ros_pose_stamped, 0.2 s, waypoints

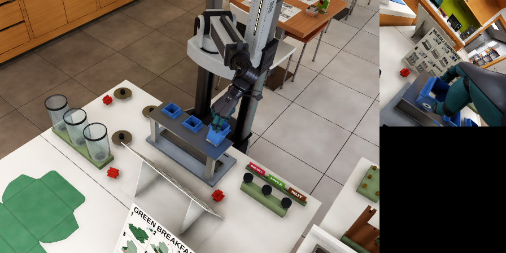R 512 378 1047, 10 -9 -99, 99 0 10, 51, tips 15 13 122, 24 78 123, 6 78 123, -8 28 64, -17 31 56. Base. Camera 1374 852 2067, -55 -40 -73, -63 77 6
pose: {position: {x: 0.5122, y: 0.3780, z: 1.0472}, orientation: {x: 0.707, y: 0.704, z: 0.004, w: 0.070}}
gripper: {position: 0.0506}
thumb: {thumb_x: 0.0146, thumb_y: 0.0127, thumb_z: 0.1224}
index: {index_x: 0.0235, index_y: 0.0783, index_z: 0.1229}
middle: {middle_x: 0.0064, middle_y: 0.0784, middle_z: 0.1228}
ring: {ring_x: -0.0076, ring_y: 0.0284, ring_z: 0.0642}
little: {little_x: -0.0168, little_y: 0.0312, little_z: 0.0564}
base: {forward: 0.0000, left: 0.0000, turn_left: 0.000}

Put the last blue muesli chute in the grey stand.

pose: {position: {x: 0.5144, y: 0.3749, z: 1.0439}, orientation: {x: 0.708, y: 0.705, z: 0.002, w: 0.043}}
gripper: {position: 0.0361}
thumb: {thumb_x: 0.0154, thumb_y: 0.0328, thumb_z: 0.1183}
index: {index_x: 0.0226, index_y: 0.0667, index_z: 0.1219}
middle: {middle_x: 0.0057, middle_y: 0.0666, middle_z: 0.1200}
ring: {ring_x: -0.0077, ring_y: 0.0285, ring_z: 0.0629}
little: {little_x: -0.0163, little_y: 0.0313, little_z: 0.0570}
